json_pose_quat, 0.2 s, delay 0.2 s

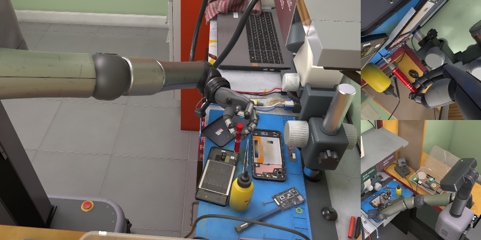R 567 -16 118, -5 -100 -1, 100 -5 3, 6, tips 13 30 104, 21 48 106, 5 48 106, -9 36 46. Camera 487 -531 654, -6 71 -70, 100 9 0
{"arm": {"position": [0.567, -0.016, 0.118], "rotation": [0.492, 0.523, 0.483, -0.501], "gripper": 0.006, "thumb": [0.013, 0.030, 0.104], "index": [0.021, 0.048, 0.106], "middle": [0.005, 0.048, 0.106], "ring": [-0.009, 0.036, 0.046]}}

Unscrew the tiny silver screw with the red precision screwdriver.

{"arm": {"position": [0.567, -0.016, 0.116], "gripper": 0.000, "thumb": [0.015, 0.047, 0.098], "index": [0.019, 0.042, 0.103], "middle": [0.004, 0.040, 0.102]}}
